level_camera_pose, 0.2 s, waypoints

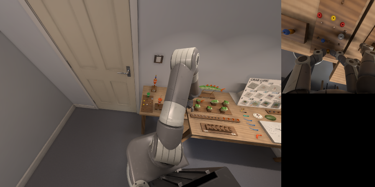R 404 819 472, 0 100 0, 99 0 15, 9, tips 0 -17 176, 30 104 172, 0 15 179, -30 100 173. Camera 871, 0 77 64, 100 0 0
R601705368500600500599500515009t500500500i500500500m500500500r500500500

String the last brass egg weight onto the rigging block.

R601700368500600500599500516000t500506498i500496502m500491497
